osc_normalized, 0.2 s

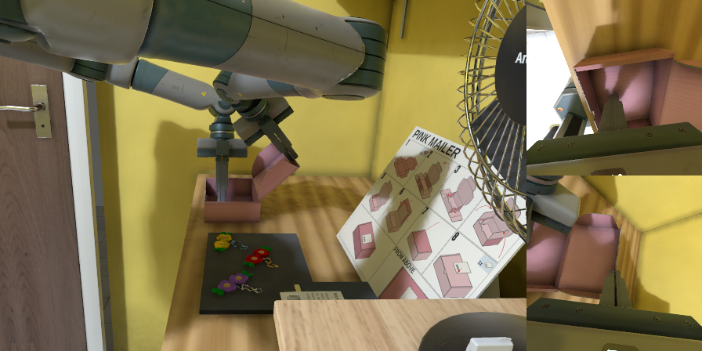R 785 -26 161, 71 -9 -70, 56 -53 64, 1. L 695 121 17, -20 -21 -96, 73 -68 0, 0. Base. Camera -41 -614 416, 74 60 -30, 64 -76 5

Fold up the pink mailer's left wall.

[-0.071, 0.064, 0.109, 0.181, 0.193, -0.010, 1.00, 0.000, 0.000, 0.000, 0.000, 0.000, 0.000, 1.00, 0.000, 0.000, 0.000]
